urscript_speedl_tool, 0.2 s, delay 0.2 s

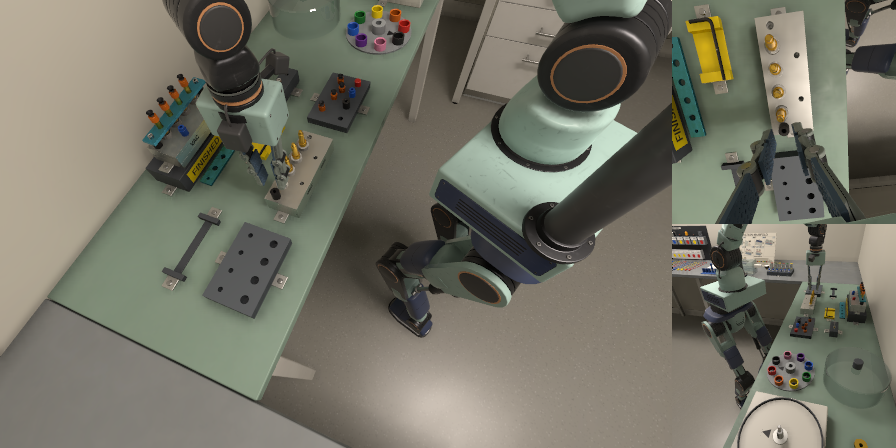R -137 470 326, -1 100 0, 97 1 -25, 26. Camera 1430, -5 90 44, 100 5 0

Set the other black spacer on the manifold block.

speedl(in_tool([0.225, 0.054, -0.006, -0.05, -0.01, 0.20]), a=5)
rq_move(207)
